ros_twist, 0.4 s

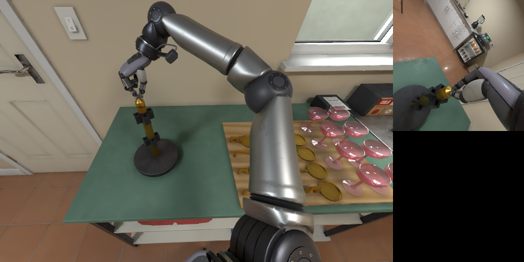R 533 -147 321, 0 4 -100, 30 95 4, 0, tips 12 33 104, 14 43 105, 5 37 58, -8 34 52. Base. Head -37 46. Camera 115 -50 576, 56 -41 -72, -60 -80 0

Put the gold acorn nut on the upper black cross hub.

twist: {linear: {x: 0.000, y: 0.000, z: 0.000}, angular: {x: 0.00, y: 0.00, z: 0.00}}
gripper: {position: 0.029}
thumb: {thumb_x: 0.000, thumb_y: -0.040, thumb_z: 0.001}
index: {index_x: -0.002, index_y: 0.047, index_z: -0.001}
middle: {middle_x: 0.000, middle_y: 0.000, middle_z: 0.008}
ring: {ring_x: 0.000, ring_y: 0.000, ring_z: 0.005}
cmd_vel: {linear: {x: 0.000, y: 0.000}, angular: {z: 0.000}}
head: {pan: 0.00, tilt: 0.00}
